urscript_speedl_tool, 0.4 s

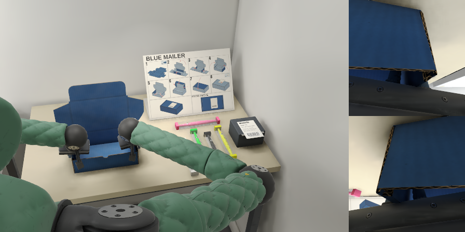R -146 1006 1150, 1 85 52, -96 16 -24, 18. L -389 1003 1091, -25 84 47, -96 -16 -22, 18. Base. Camera 1880, 1 59 81, 100 -2 0

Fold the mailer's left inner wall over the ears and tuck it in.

speedl(in_tool([0.000, 0.000, 0.001, 0.00, 0.00, 0.00]), a=5) # right
rq_move(225) # right
speedl(in_tool([0.003, -0.002, 0.010, 0.00, 0.00, 0.00]), a=5) # left
rq_move(224) # left
set_base([0.000, 0.000, 0.000])
